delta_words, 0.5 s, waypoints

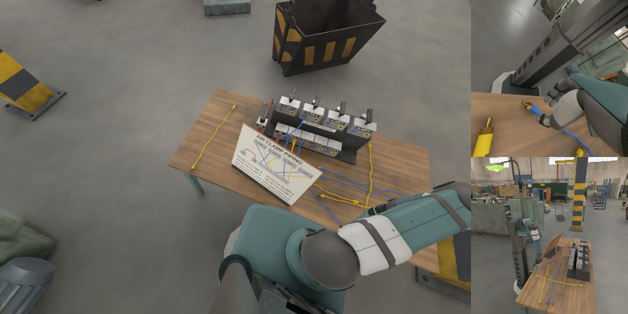R 563 946 94, -6 99 9, -89 -1 -45, 27, tips 15 26 124, 21 68 125, 4 68 125. Base. Head 23 63. Camera 1811, 0 89 45, 100 0 0

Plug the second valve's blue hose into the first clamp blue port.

R right 2 down 33 near 1 tipaway 0 open 1t500501500i500500500m500500500 B500500500
